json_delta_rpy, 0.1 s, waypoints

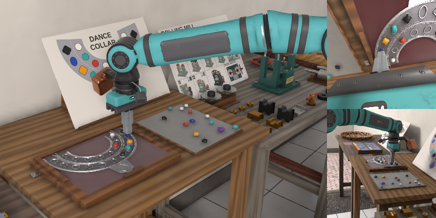R 834 201 872, 0 0 -100, 33 95 0, 0. Camera 255 1126 1450, 40 -81 -43, -89 -45 1

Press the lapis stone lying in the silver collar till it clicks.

{"arm": {"position": {"x": 0.0, "y": -0.2, "z": -17.4}, "rotation": {"roll": 0.3, "pitch": 0.2, "yaw": 0.0}}}
